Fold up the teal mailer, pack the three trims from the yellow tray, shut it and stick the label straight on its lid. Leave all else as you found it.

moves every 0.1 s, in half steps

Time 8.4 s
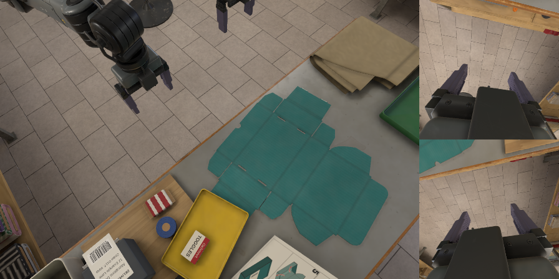C566 R457630340500600500424500436094e386587394 L514635410500600500423500436094e464590485

hold
B496503500
B485511500
B473519500
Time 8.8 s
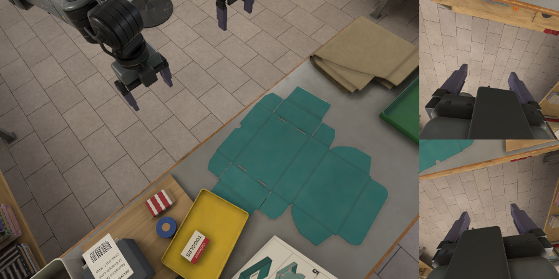C566 R457629344500600500423500436094e386587397 L514635414500600500423500436094e464590488

B466524500
B467523500
B477516500
B490506500
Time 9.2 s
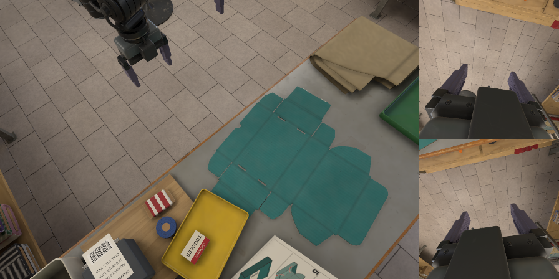C566 R456630361500600500424500436094e384587413 L512636431500600500424500436094e463590504

hold
hold
hold
hold
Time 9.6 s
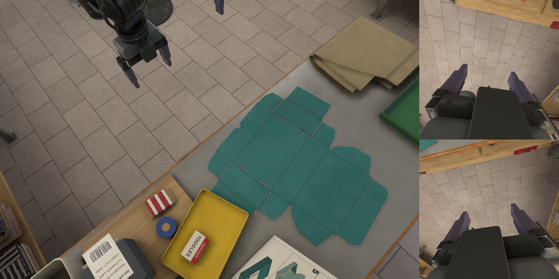C566 R456630359500600500423500436094e384587413 L512635429500600500423500436094e463590504

hold
hold
R519512463489496491460 L526516464489496491460
R539524427481494479460 L553532428481494479460
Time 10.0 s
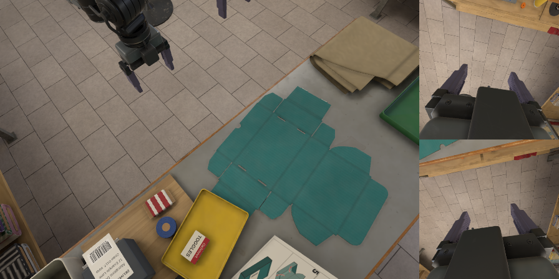C566 R458632354505600495425500434094e384587412 L516638424505600495425500434094e463590503

R546528411476494476460 L562536409476494476460
R548526412476494476460 L562536411474494476500
R546528415476492476460 L562536415474492476500
R546526413474492476460 L562536413474492476460
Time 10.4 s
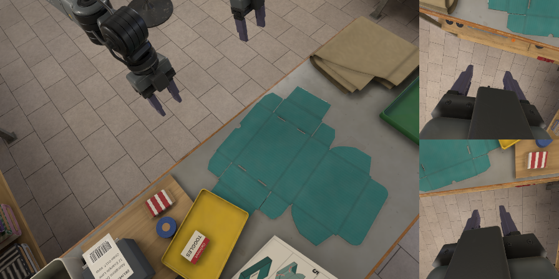C566 R469638335523595479429502430038e386585406 L530646405523595478428502430063e470589496

R546526413474492476460 L562534413474494476460
R546524413474494474469 L562534413476494476460
R548524414476494474500 L562534413476492474460
R546524415476492476500 L562532415474492476500
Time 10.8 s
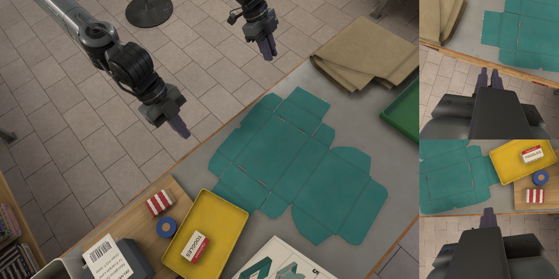C566 R479643316541584464432502426000e390581397 L543654386541584464433502426005e477585484

R541520423476492478500 L555528424476494478500
R535520431479494481500 L549524432481494479500
R528516448485496485500 L537520449485496485500
R516506473491498491500 L520508473491498493500
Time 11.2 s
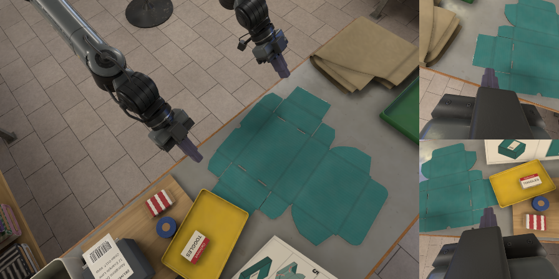C566 R486647302553572455436500424000e397573387 L553659373553573456435500424000e483577467

L506502494
hold
hold
hold
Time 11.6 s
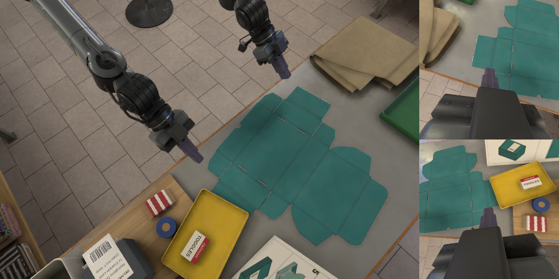C566 R486647303553572455436500423000e398572386 L553659373553572456436500423000e484576466

hold
R500500498 L500500500
hold
hold
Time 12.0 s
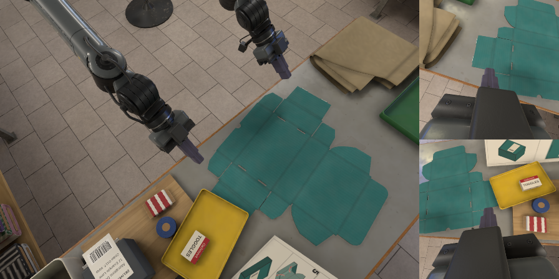C566 R486647302553572455436500423000e398572386 L553659373553572456436500423000e484576466

hold
R500500500 L500500500
hold
hold
hold
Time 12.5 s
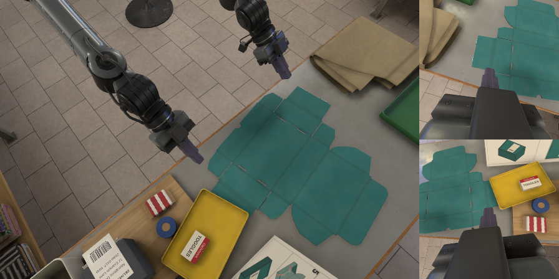C566 R486647302553572455436500423000e398572386 L553659373553572456436500423000e484576466

Re496510502 Le498512506
R500498500 Le497520510
Le497522512
Re494520504 L500498500e497522512
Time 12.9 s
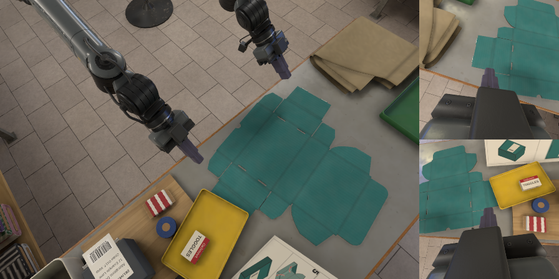C566 R486647302553572455436500423000e397575387 L553659373553572455436500424000e484579467

Re494522504 Le495526512
Re492526505 Le495528512
Re492530505 Le495532514
Re492532505 Le495534514
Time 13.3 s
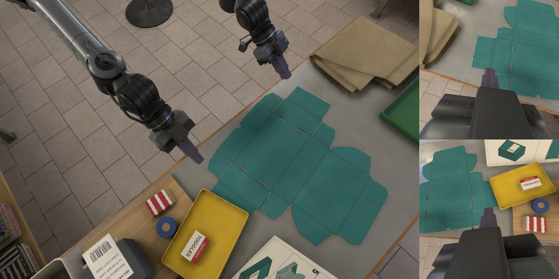C566 R486647302553572455436500423000e395581388 L553659373553572455436500424000e483585470

Re492534505 Le497536514
Re492536505 Le497538514
Re492538505 Le497540512
Re494540504 Le497540512
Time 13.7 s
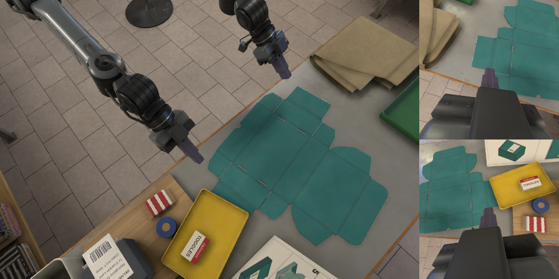C566 R486647302553572455436500423000e393589389 L553659373553572456436500423000e482593473

Re494540504 Le497542512
Re494542502 Le499544510
Re496542502 Le499544510
R500498500e498542502 Le501544510
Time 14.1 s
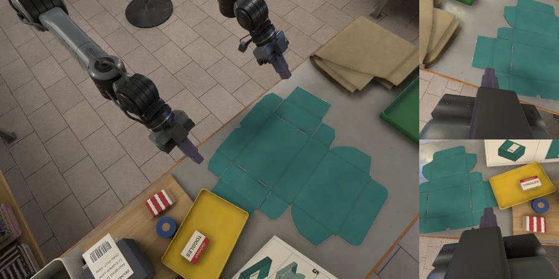C566 R486647302553572455436500423000e392598390 L553659373553572455436500424000e481603475

Re498542500 Le501544508
Re500542500 Le500544506
Re502540500 L500498498e502542506
Re502540500 Le502540504
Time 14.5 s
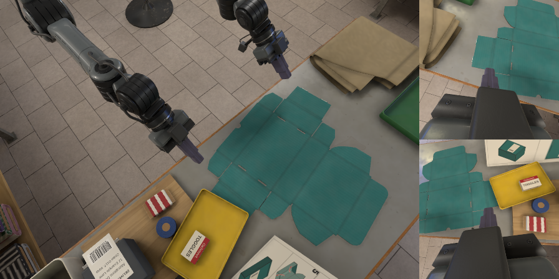C566 R486647302553572455436500423000e392608390 L553659373553572455436500424000e482612477

Re502538498 Le504540504
Re504538498 L500500500e504540504
Re506538498 Le504540502
Re506538498 Le506540502
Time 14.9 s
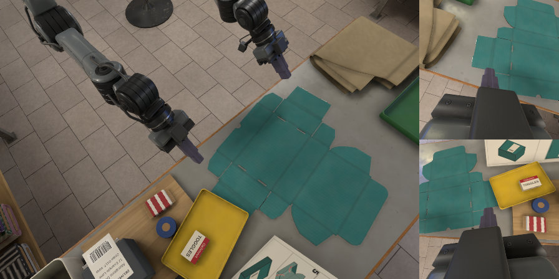C566 R486647302553572455436500423000e393616390 L553659373553572455435500424000e483621477

Re508538497 Le508540501
Re510536497 Le508538501
Re510534497 Le508538499
Re510534497 Le510536499
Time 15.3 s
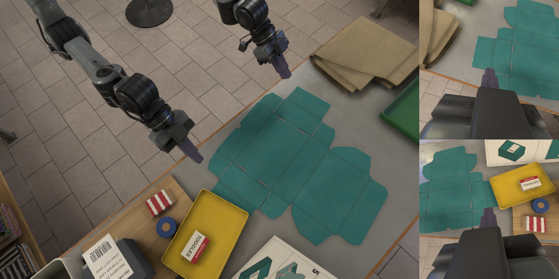C566 R486647302553572455436500423000e394624389 L553659373553572455436500424000e485630477

Re510534497 Le510536499
Re510534495 Le510536497
Re512534495 Le512536497
Re514534497 Le514536497
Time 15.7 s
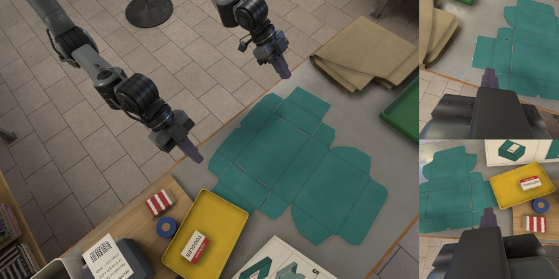C566 R486647302553572455436500423000e396632389 L553659373553572456436500423000e487638476

Re514532497 Le514534497
Re514530495 Le514532497
R500502500e514530495 Le514532495
Re516530495 L500502500e516532495
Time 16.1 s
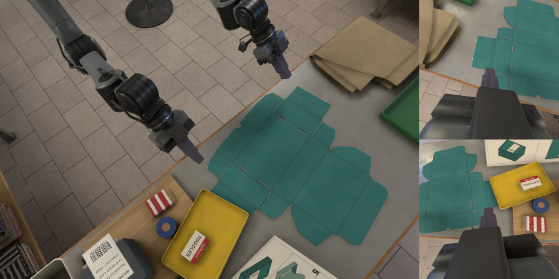C566 R486647302553572455436500423000e399639388 L553659373553572455436500424000e490645476

Re516530495 Le516532495
Re514526495 Le514528495
Re512520495 Le512522495
Re510516497 Le510518497
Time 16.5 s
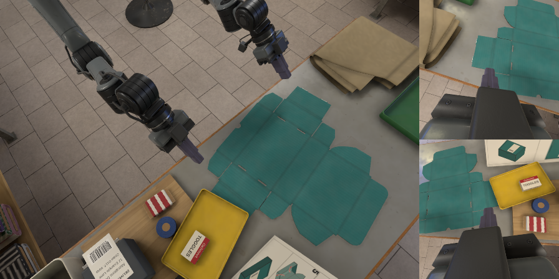C566 R486647302553572455436500423000e402645387 L553659373553572455436500424000e493651474

R500502500e510514497 Le510516497
Re508514497 Le508514497
Re506512498 Le506512498
L500502500
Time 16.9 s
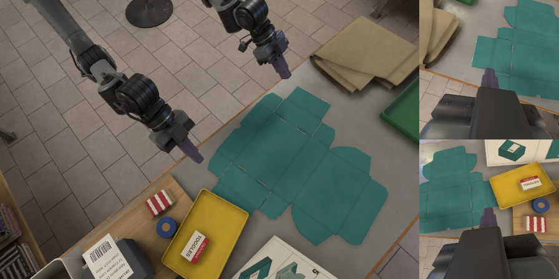C566 R486647302553572455436500423000e404648386 L553659373553572456436500423000e495654474

Re504508498 Le504510500
R500502500
hold
hold
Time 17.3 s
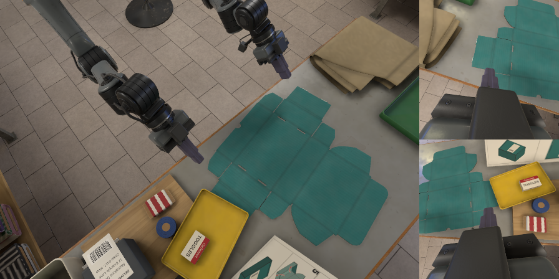C566 R486647302553572455436500423000e404649386 L553659373553572456436500423000e496655474

hold
hold
R507534491504500504500 L504518498502500504500
R517568483509500507500 L510536495507500508500
R519578479509500509500 L510542493507500508500
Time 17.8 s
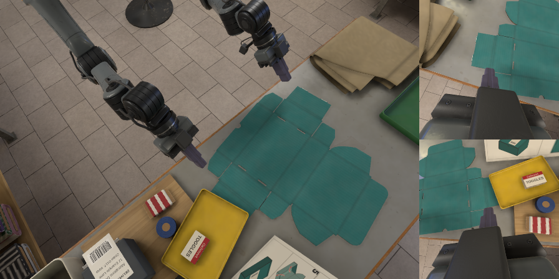C566 R488654301551575458436501423000e404648384 L554663373551575457436500423000e494655472

R519576479507500510500 L510540493507500508500
R519578479507500510500 L510542495509500509500
R517574481507500510500 L510540495507500510500
R513562491504500506500 L506542494
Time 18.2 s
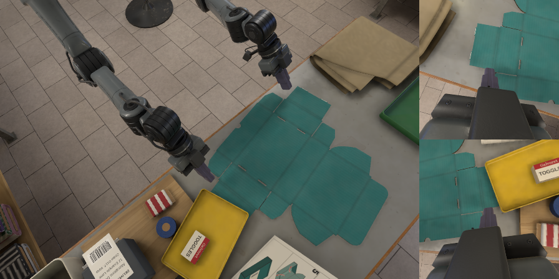C566 R492671296545581462436500423000e405644379 L556672371546580461436500424000e492654468

R510548499 L502542494
R504536504 L498536498
R500524504 L498524500
L500514498
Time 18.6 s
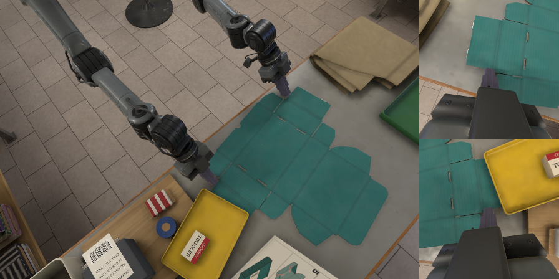C566 R494678296545581462436500423000e405644379 L556678370546580461436499423000e490655468

R500514502
hold
hold
R505510508 L493510492
R509506513 L489506487
